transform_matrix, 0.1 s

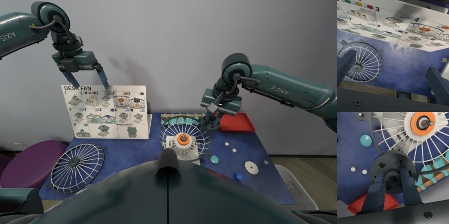R 378 -170 1042, 0 0 -100, 44 90 0, 24. L 490 309 1126, -1 1 -100, -1 -100 -1, 110. Base. Head 0 48. Camera 108 0 1388, 67 0 -74, 0 -100 0
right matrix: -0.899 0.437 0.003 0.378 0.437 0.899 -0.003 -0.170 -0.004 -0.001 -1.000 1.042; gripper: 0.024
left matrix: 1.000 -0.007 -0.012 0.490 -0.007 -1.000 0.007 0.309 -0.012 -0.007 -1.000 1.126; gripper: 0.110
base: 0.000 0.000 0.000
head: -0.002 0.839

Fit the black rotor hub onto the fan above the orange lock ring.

right matrix: -0.984 0.176 -0.006 0.371 0.176 0.984 0.002 -0.115 0.006 0.001 -1.000 1.050; gripper: 0.001
left matrix: 1.000 -0.007 -0.012 0.490 -0.007 -1.000 0.006 0.309 -0.012 -0.006 -1.000 1.126
